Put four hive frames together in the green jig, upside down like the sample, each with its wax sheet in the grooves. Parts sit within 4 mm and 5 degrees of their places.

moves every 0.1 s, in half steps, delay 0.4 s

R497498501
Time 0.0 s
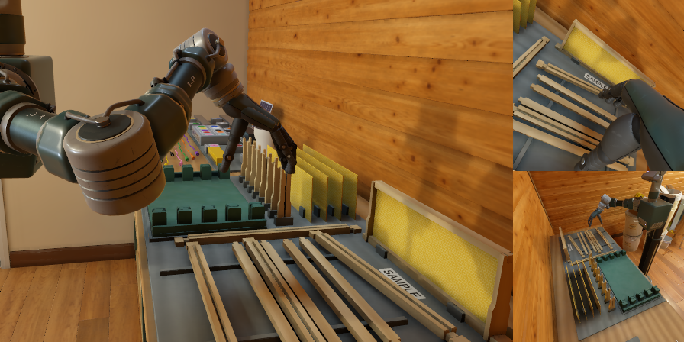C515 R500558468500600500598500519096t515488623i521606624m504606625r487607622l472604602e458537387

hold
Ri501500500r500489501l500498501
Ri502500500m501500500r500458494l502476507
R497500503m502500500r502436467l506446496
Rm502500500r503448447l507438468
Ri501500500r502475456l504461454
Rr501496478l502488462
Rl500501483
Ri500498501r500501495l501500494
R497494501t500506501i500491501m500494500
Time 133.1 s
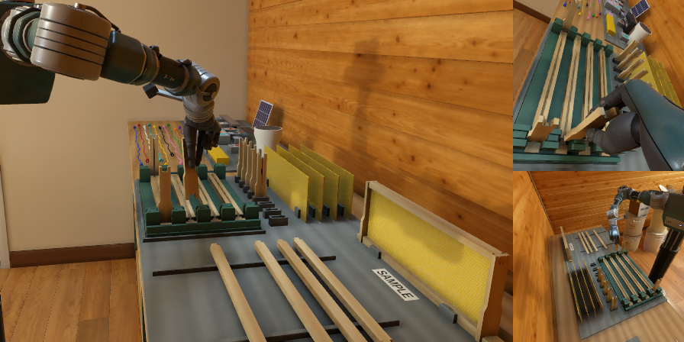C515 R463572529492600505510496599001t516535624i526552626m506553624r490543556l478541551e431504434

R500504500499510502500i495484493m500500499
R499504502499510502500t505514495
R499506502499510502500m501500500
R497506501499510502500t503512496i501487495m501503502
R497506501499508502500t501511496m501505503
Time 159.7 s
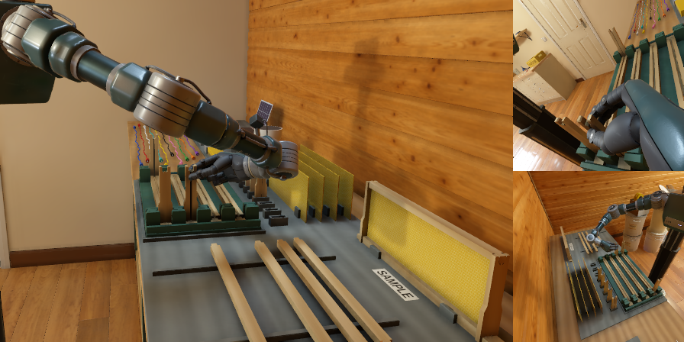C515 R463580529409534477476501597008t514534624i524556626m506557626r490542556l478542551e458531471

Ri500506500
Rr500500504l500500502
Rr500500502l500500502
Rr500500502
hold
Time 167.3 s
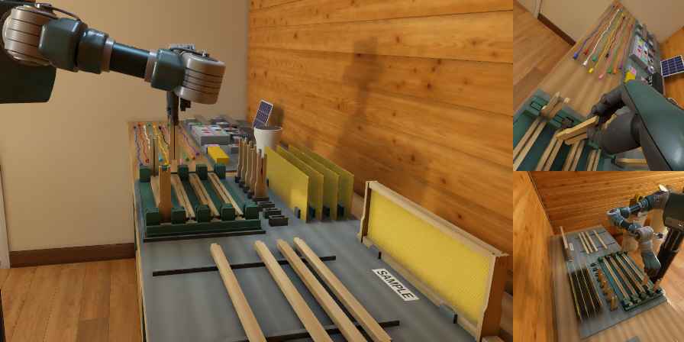C515 R437563621500600501474499597004t515536624i524555625m506555625r490542556l478542551e468522520

hold
hold
R497500501502500501500
R499502502504500499500
R499506502504498499500
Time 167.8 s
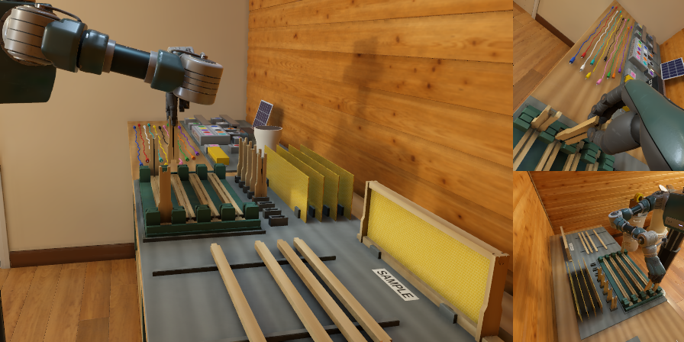C515 R435565627500600502474498597004t515536624i524555625m506555625r490542556l478542551e466523525

R497510501504498499500
R497512501
R496514501
R497514501
R497514501
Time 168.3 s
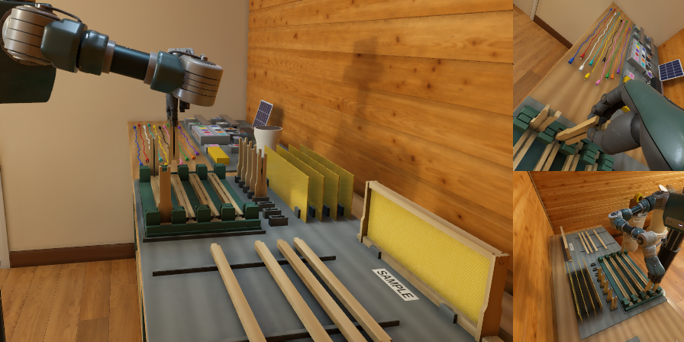C515 R436565628500600504474496596004t515536624i524555625m506555625r490542556l478542551e466524524

R497510501
R496504501
hold
hold
R497506501498502499500
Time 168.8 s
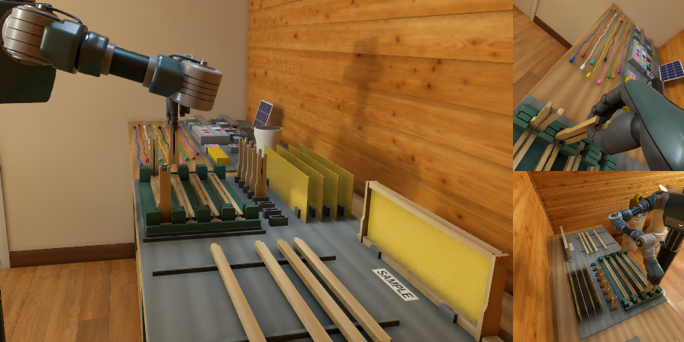C515 R436569628500600505474495596004t515536624i524555625m506555625r490542556l478542551e466527524

R497514501497502497500
R496524501
R496530501
R497528501
R497524501
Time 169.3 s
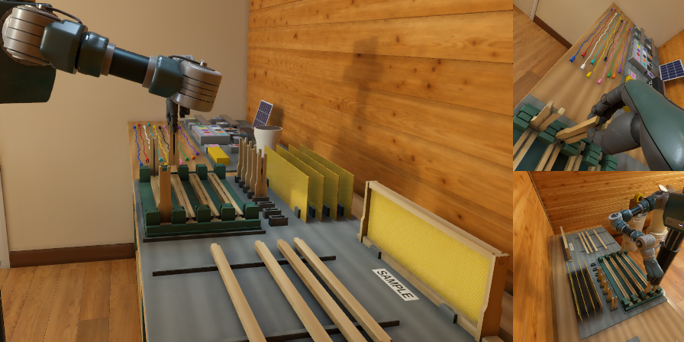C515 R436570628500600505474495596004t515536624i524555625m506555625r490542556l478542551e465527524

R497520501
R498516499
R498508499
hold
hold
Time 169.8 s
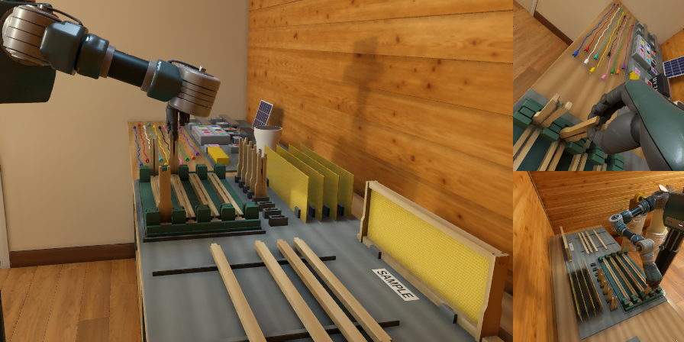C515 R436577628501600504474497597004t515536624i524555625m506555625r490542556l478542551e464531524

Rt501508498i499496499m500496499
R497500501t500499500i500499500m500499500
Ri500501500m500501500
Rt500499500i500502500m500502500
Rt500499500i500503500m500503500
Rt500498500i500503500m500503500
Rt500491500i500509500m500510500r500499502l500499503
R496496501t500489500i500513500m500513500r500498506
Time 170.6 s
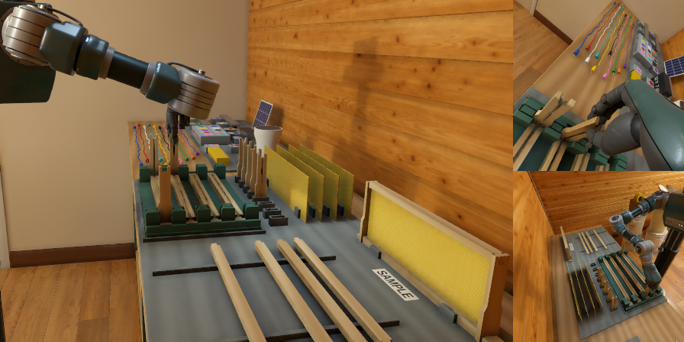C515 R436579628501600504474497597007t515533624i524556625m507556625r490542556l478542551e464532524

R497488501l501498506
R497478501t500496500l500499503
R498460499r500500502l500500503e508476501
R500446500r500500502l500500502e510468501
R508452494r500500502e510472495
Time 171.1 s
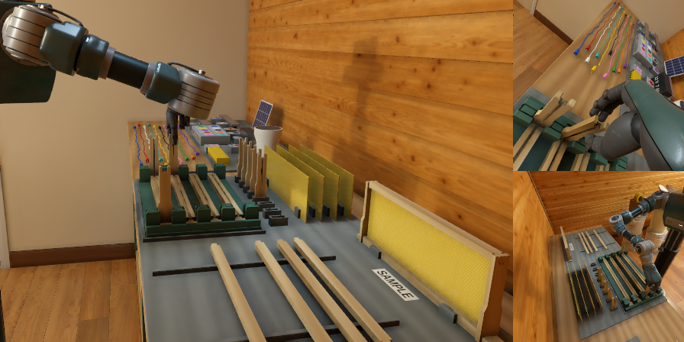C515 R436578628501600504474497597028t515525624i524567625m507568625r490541560l478541553e464532524

R522470490r500500502
R544488481r500500502l501500501
R562500471
R577506464497500501500
R588506461l500499501
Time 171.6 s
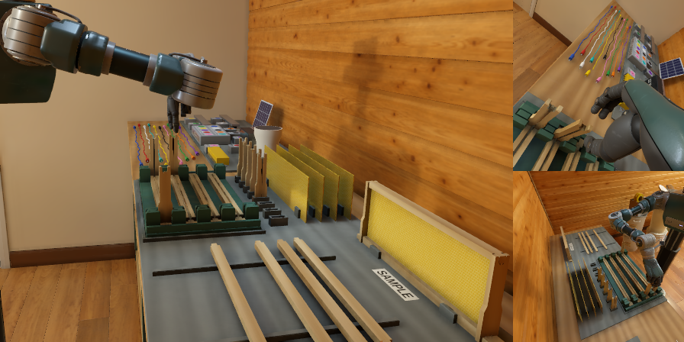C515 R438568627501600504474497597033t515523624i524571625m507571626r490540564l478540558e466526524

R591504460
R591504460498500499500
R591504460
R591502460497498501500e503492478
R591502460
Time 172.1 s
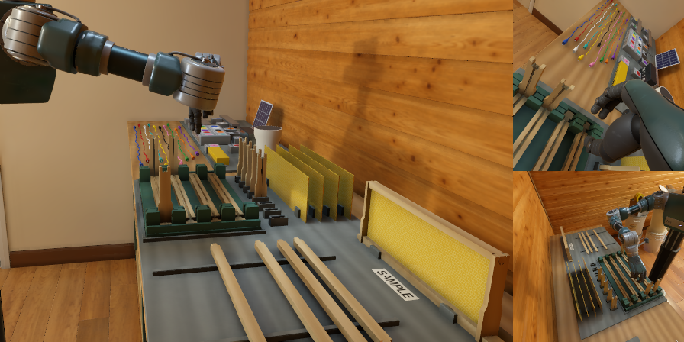C515 R457568618501600503475497597033t515523624i524571625m507571626r490540566l479539559e468525514

R591500460498500499500
R586502460
R579502464498500499500
R561504473
R543508482
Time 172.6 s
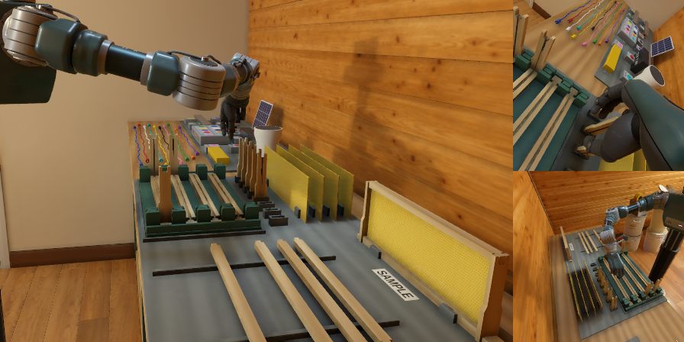C515 R483569607500600501474499597033t515523624i524571625m507571626r490540566l479539559e468524506

R524514491
R508516494
R499510497
R498504499
hold
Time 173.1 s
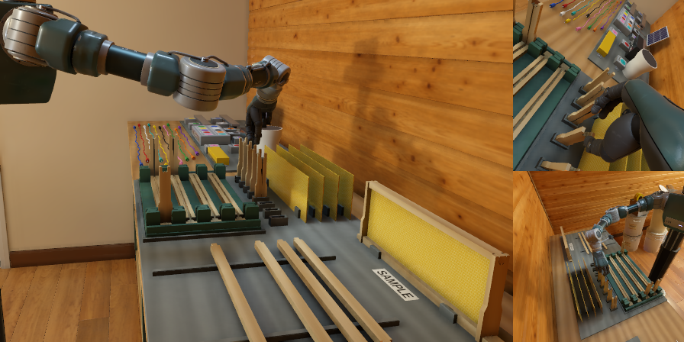C515 R501571600500600500474500597033t515523624i524571625m507571626r490540566l479539559e468524506

hold
R496508501t500502500i500498500m500497500
R497520501t500505500i500495500m500494500
R498534499500502500500
R498540499t500504500i500495500m500494500e496514505
R497536501t500504500i500495500m500494500
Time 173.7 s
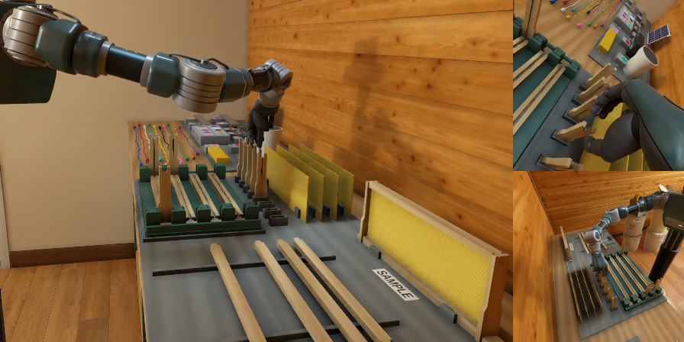C515 R502573599500600500474500597033t515523624i524571625m507571626r490540566l479539559e468525507

R497526501t500504500i500495500m500494500
R496514501t500504500i500495500m500494500
Rt500504500i500495500m500494500
Rt500504500i500495500m500494500
Rt500504500i499495500m500494500
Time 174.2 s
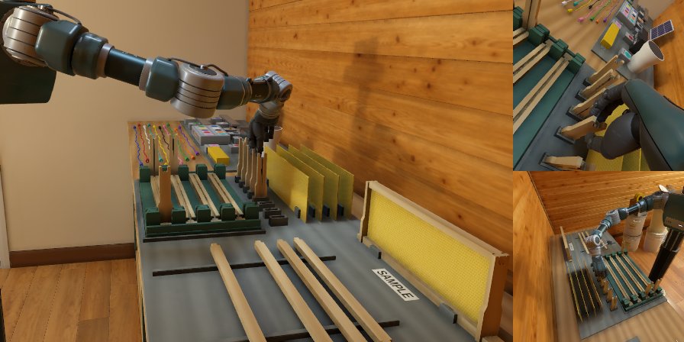C515 R502581599500600500475500597021t515528624i524565625m507563626r490540566l479539559e467528507

Rt500502500i499495500m500497499
Rt500499500i500495500m500499499
Ri500494500
R497496501t500509498i499498499m499495498
R497488501t501517495i498496497m499492497r500500497l501500498
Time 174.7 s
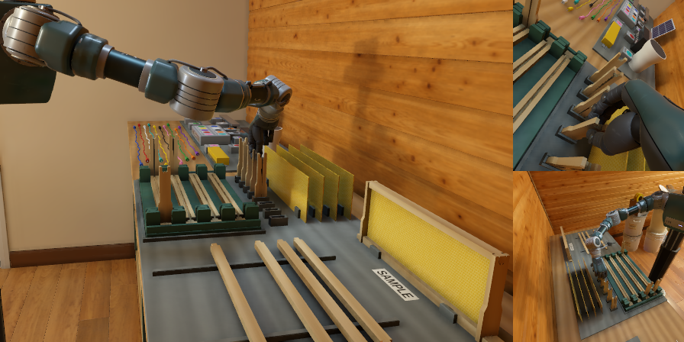C515 R502583599500600500475500597008t515533625i524557625m507555626r490540566l479539559e467529508

R496476501t502522493i498495496m499490496
R494456498t502519493i499493496r500500497l501501497
R491442495i499492497m499490495r500500497l501500497
R478450483t501518494r500500497
R464464468r500500497l500500498
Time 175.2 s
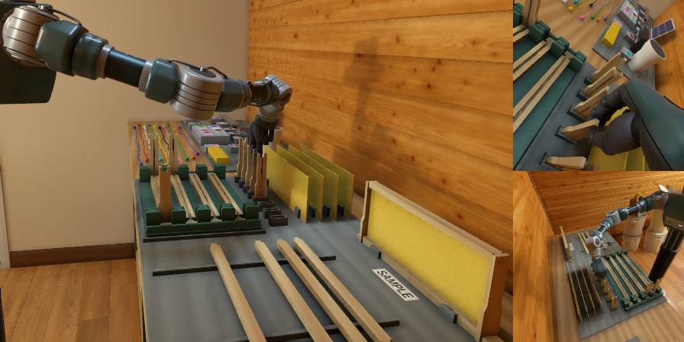C515 R502582599500600500475500597005t515533625i523554626m506554625r490540565l479539559e467528508

R447472449e498486428
R437474434r500500497l500500498
R433476422
R433480415r500501498l500501498
R438482413
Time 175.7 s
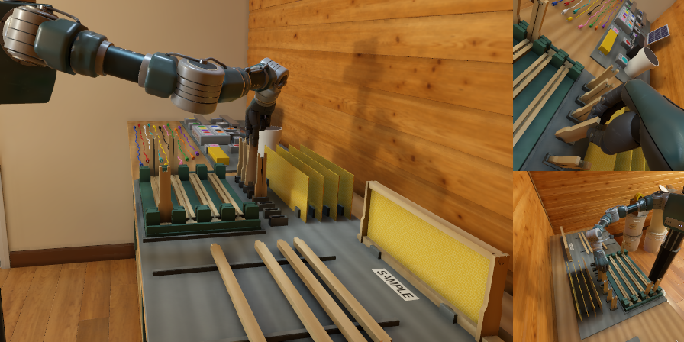C515 R498571595500600500475500597004t516535624i524555625m507554626r490540560l479539555e468525501

R443484410
R448486408m499489495r499501499l500501499e458476402
R451490404
R456492402500498500500
R458496401r500501499l500501499
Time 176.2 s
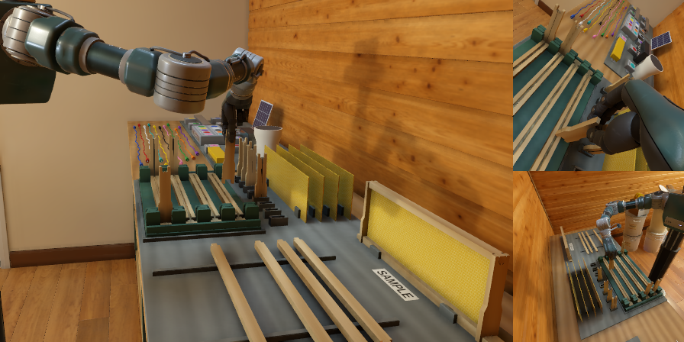C515 R481565575500600501475499597004t516535624i524554625m507554626r491541558l479540552e463521475

R463496400
R465498405
R471498419
R477502436
R485508462
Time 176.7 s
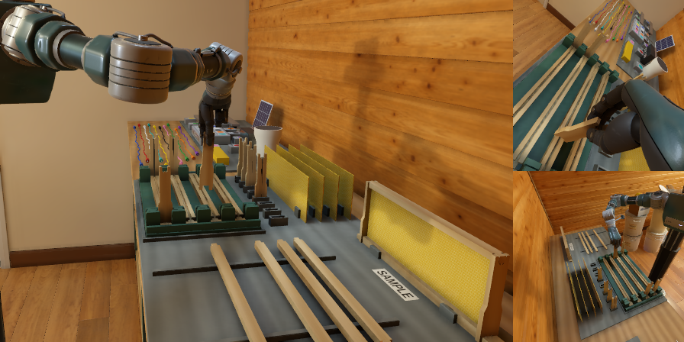C515 R469563549501600501474499597004t516534624i524554625m507553626r490542556l478541551e449514450

R491512482
R497510495
hold
hold
hold
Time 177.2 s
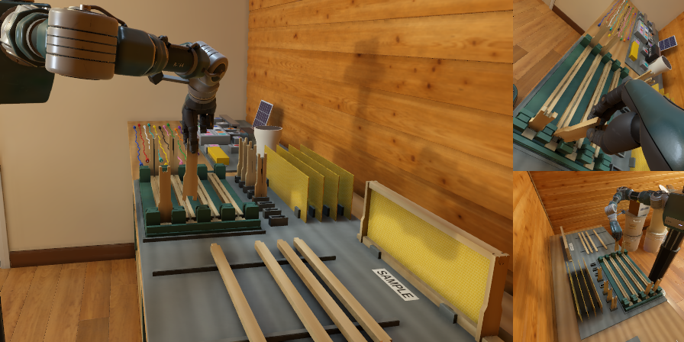C515 R462563529500600501475499597004t516534624i524554625m507553626r490542556l478542551e433505435

R495498503503498499500
R495500503503496497500
R495502503502494494500
R494502504502494494500
R494500504502494494500
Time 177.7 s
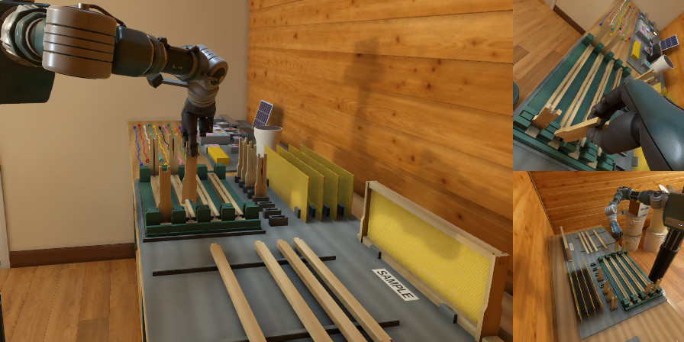C515 R462565528500600501474499597004t516534624i524554625m507553626r490542556l478542551e433505435

R494500504502496494500m498489494r500501500
R495506503
R495510503501498498500
hold
hold
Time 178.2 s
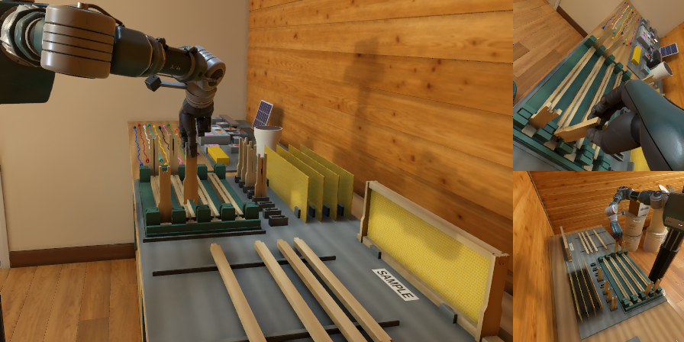C515 R462565529504600504469498595004t516534624i524554625m507553626r490542556l478542551e433504435

hold
R497498501499500502500
R497498503497498503500
R497504503497498503500
R499512502
R497516501
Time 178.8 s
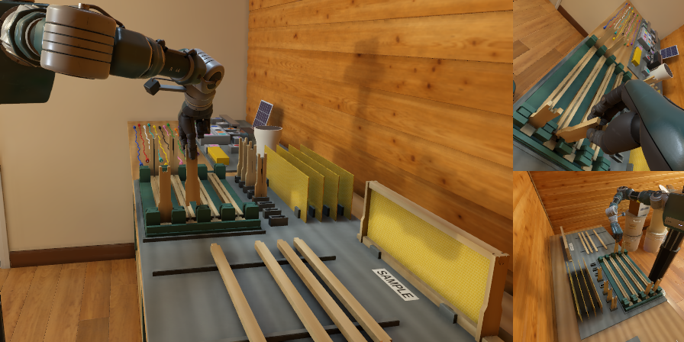C515 R462566529506600504468498595004t516534625i524554625m505553626r490543556l478542551e433505435

R496514501m501489494
R496508501
R497502501
hold
hold
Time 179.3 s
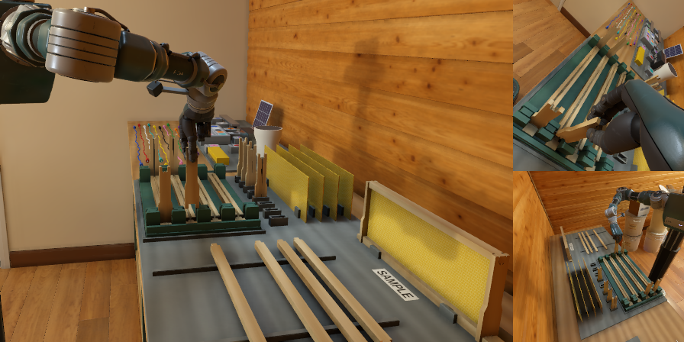C515 R462569529503600503468499595004t516534625i524554625m505553626r490543556l478542551e434506436

R497506503
R497514503499502497500
R497526501
R497530501
R497530501
R497524501
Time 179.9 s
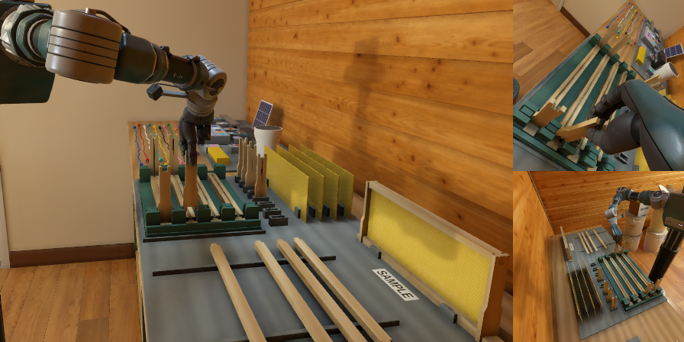C515 R462570530504600503468498595004t516534625i524554625m508553626r490543556l478542551e434506436

R496520501
R496514501
R497508501
hold
hold
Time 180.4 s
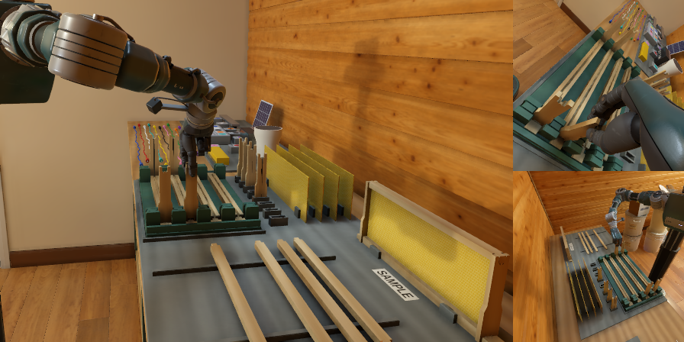C515 R462578530504600502468499595004t516534625i524554625m508553626r490543556l478542551e435508437

R497502501t500509497i499496498m498495497
Rt500501500i500500501m500499500
Rt500499500i500501500m500501500
Rt500499500i500502500m501502500
R497500501t500499499i500502499m500502499
Rt500498500i500503500m500503500
Rt500492500i500509500m500512500r500499504l500498503
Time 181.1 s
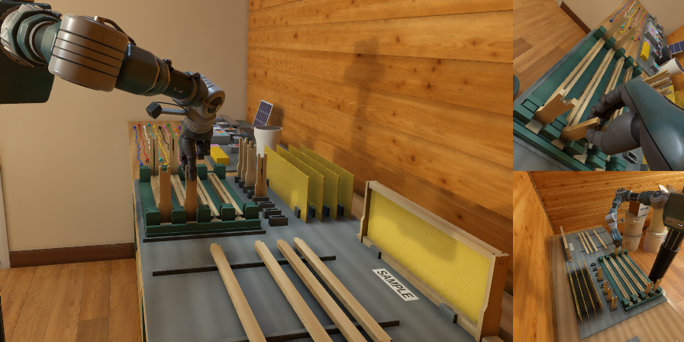C515 R462579530505600502468499595006t516533625i524555626m508553626r490543556l478542551e436508437

R496496501t499488500i500514500m499516500l500499503
R497486501t499491500r500498507l501498506
R497474501t499497500l500500504
R497456501m499502500r500501503
R501444504r500500502l500500502
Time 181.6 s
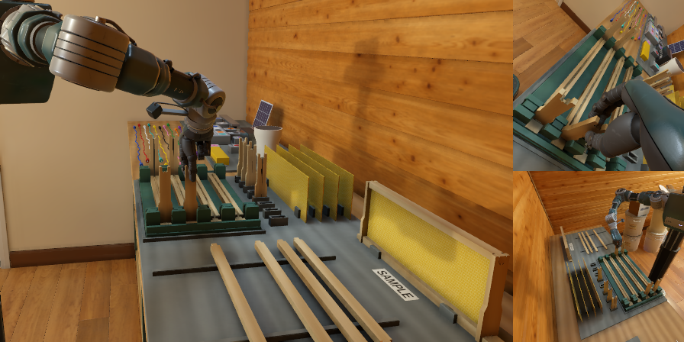C515 R462580530504600502468499595019t516527625i524561625m508561625r490542558l478541552e436508437

R509454518r500500502
R523474535i499501500r500499503
R539492556499502502500r500499501l501500501
R554502574r500499501e565534561
R561506585499504502500e569536574
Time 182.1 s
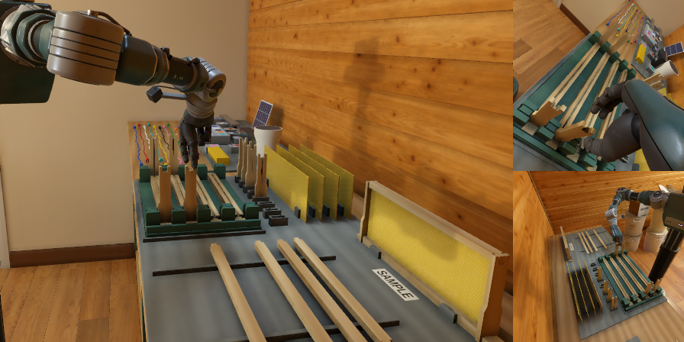C515 R463570530505600502468499595034t515522625i524571625m507571625r490541564l478540557e435507436

R564502590497504501500l500499501e567534585
R561504591
R564502590500502500500
R566502590501504503500
R564502590
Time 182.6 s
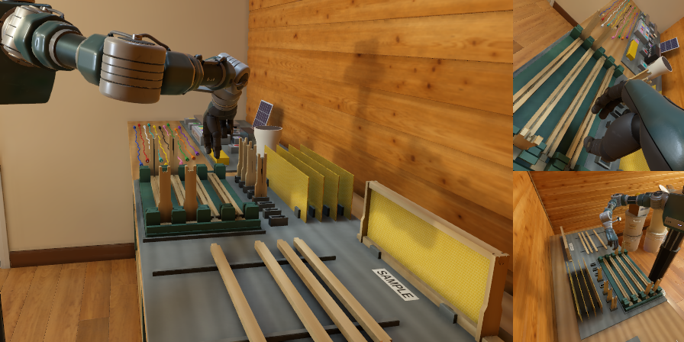C515 R476569548503600502470499596034t515522625i523572625m506571625r490540566l479540559e448514449

R562500587500504500500
R560500582
R548502568500502500500e521500586
R534506551500502500500e512500567
R518514529e506500540
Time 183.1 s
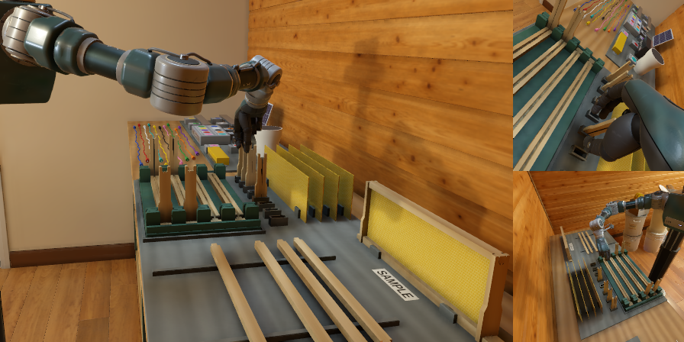C515 R494570572500600501472499596034t515522625i523572625m506571625r490540566l479539559e463522475

R506518513e502508521
R499512502
hold
hold
R497498501
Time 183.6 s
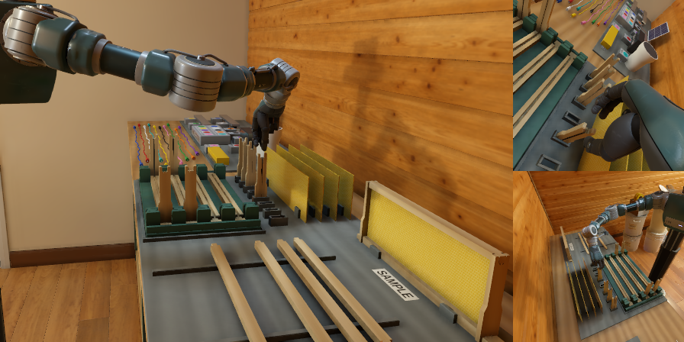C515 R505572586500600500474500597034t515522625i523572625m506571625r490540566l479539559e468523495

R497500501t500504499i500498500m500497500
R497508501t500507499i500496500m500495500
R498518499t500506500
R500530500500502500500i500496500m500495500
R500538500t500503500i500496500m500495500
R497534501t500504500i500496500m500495500
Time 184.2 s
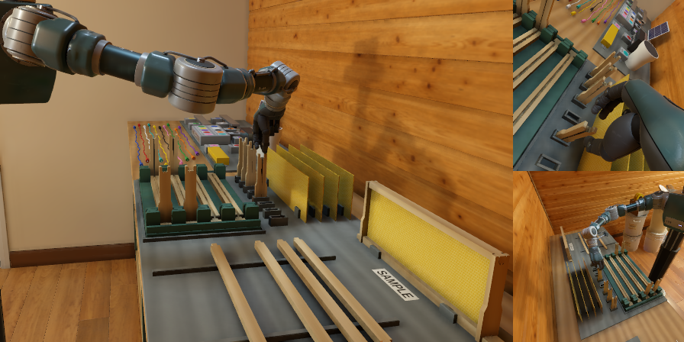C515 R505574586500600500474500597031t515524624i523571625m506570625r490540566l479539559e468524496

R497524501t500504500i500496500m500495500
R496512501t500504500i500496500m500495500
Rt500504500i500496500m500495500
Rt500505500i500496500m500495500
Ri500496500m500495500
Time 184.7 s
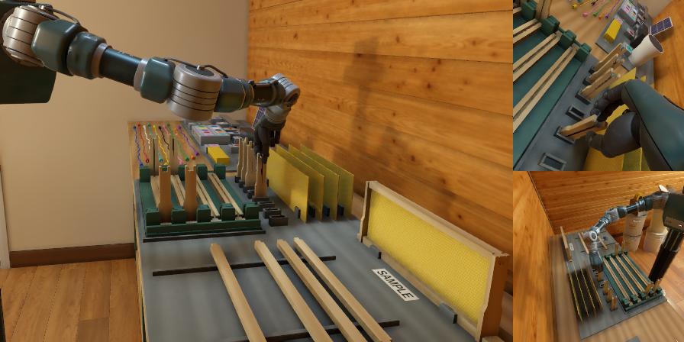C515 R506582585500600500475500597017t515531624i523564625m506562625r490540566l479539559e467527497

Rt499500500i500496500m500499500
Ri500496500
Ri500495500
Ri500495500
R496488501t501506499i500499500m500497499
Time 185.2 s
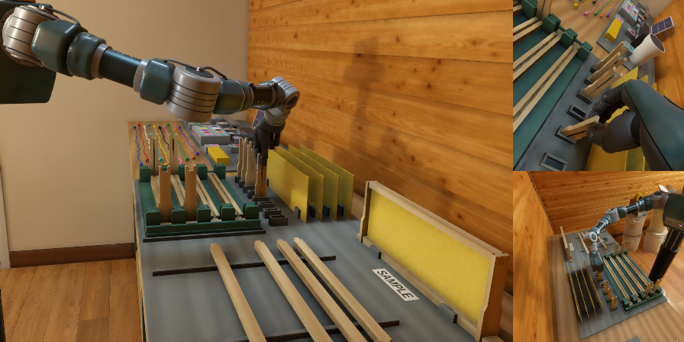C515 R506583585500600500475500597007t515535625i523558625m507556626r490540566l479539559e467528497

R496476501t501513496i499497498m499494497r500501498l500500498
R496460501t502519494i498495497m499492497r500500497l501500497
R492450504t502519493i498492496m499492496
R478454516m500491496r500500497l501501497
R463466530i499491497r500500497e506482508
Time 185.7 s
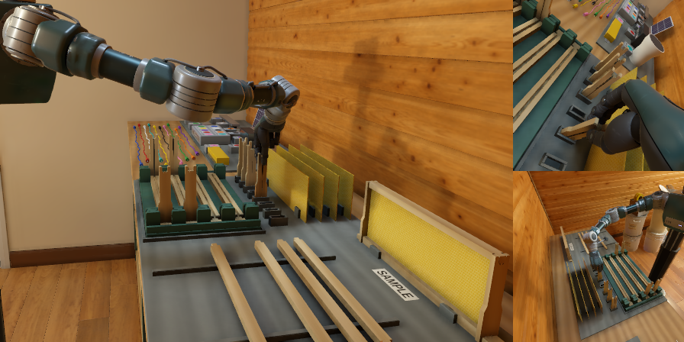C515 R505582585500600500475500597007t515534625i524555626m507556625r490540566l479539559e467528497

R444478545l500500498
R431480558t501517494r500500497l500500498
R420484565
R420482567502500501500r500500497l500501498
R420482567e503494537
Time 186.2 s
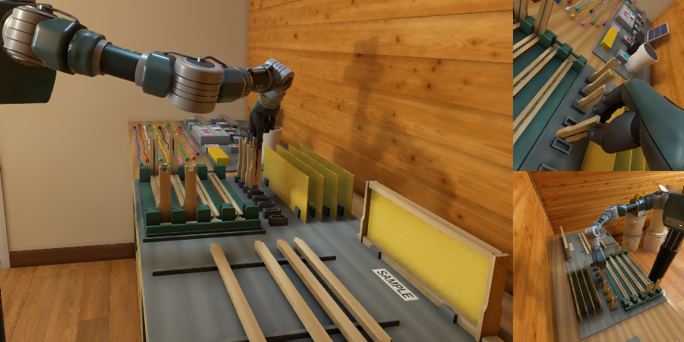C515 R501572590500600500475500597004t515536624i524556625m507556625r491540561l479540555e468524496

R420484565502500501500e502492539
R418484566t501517494r499501499l500501499
R418484566
R420484567502500501500
R420486565r500501499l500501499
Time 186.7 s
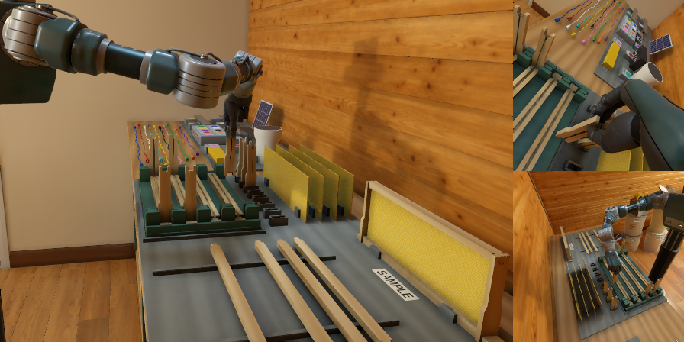C515 R480567607500600501475499597004t515536624i524555625m507556625r491540558l479540552e469522504

R425490558502498501500e493494554
R435492551
R452494537503500499500r500502499
R467498525
R483506513
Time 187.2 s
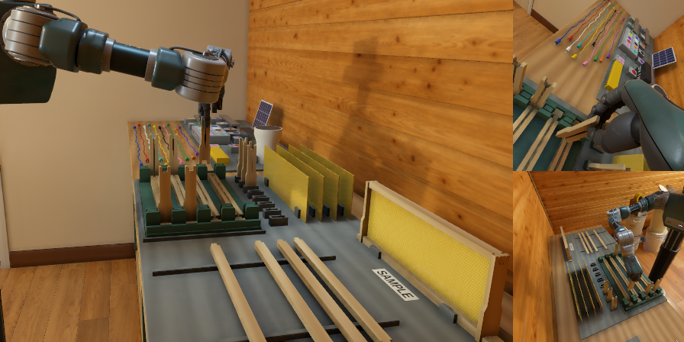C515 R460564624499600502475498597004t515536624i524555625m507556625r490541557l478542551e468521517

R492512506
R496510501
hold
hold
R497502501499502497500
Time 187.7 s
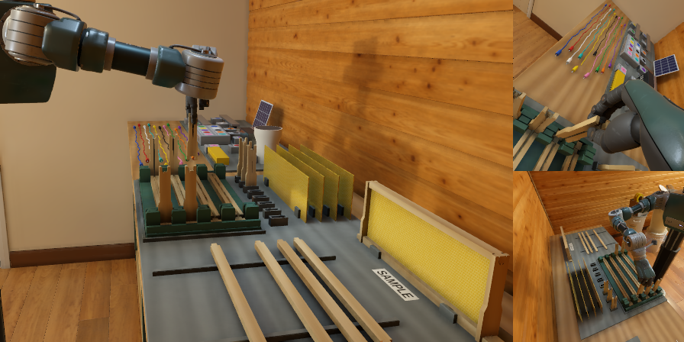C515 R451564632499600503474497597004t515536624i524555625m507556625r490543556l478542551e467521526

R497506501499502496500
R496510501499502496500
R496516499
R496520499
R497526501
R497532501
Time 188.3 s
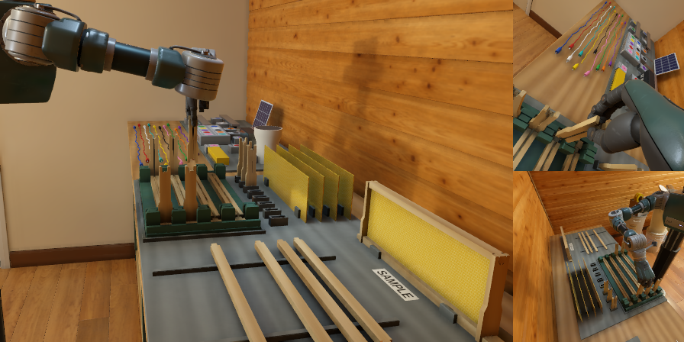C515 R451565632501600503475497597004t515536624i524555625m507556625r490543556l478542551e466521526

R496536501
R496534501
R496530499
R498524499
R497518501
